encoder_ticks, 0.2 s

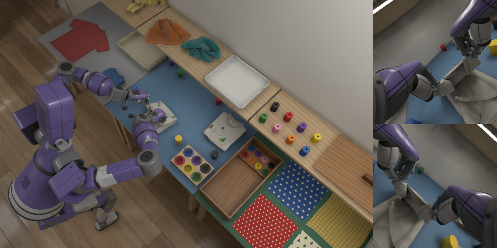R joints 135 30 -116 107 43 -57 87, 597 -44 848, 16 -1 -99, 97 20 16, 0, tips 16 45 122, 21 58 125, 4 55 124, -12 52 121. L joints 119 44 -96 110 41 -61 68, 597 102 848, 16 0 -99, -97 21 -16, 0, tips 16 -45 122, 21 -59 125, 4 -57 124, -13 -54 122. Torso joints 320. Base. Camera 192 -773 2353, 30 36 -88, 78 -62 1
3589,2392,725,3266,2539,1405,3033,0,16,45,122,21,58,125,4,55,124,-12,52,121,3407,2549,954,3301,2512,1352,2826,0,16,-45,122,21,-59,125,4,-57,124,-13,-54,122,320,0,0,2048

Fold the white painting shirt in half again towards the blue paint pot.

3585,2395,725,3279,2529,1397,3044,0,17,52,119,20,51,123,4,53,123,-12,52,121,3402,2554,953,3311,2503,1349,2833,1,17,-51,119,20,-51,122,4,-56,124,-13,-54,122,320,0,0,2048
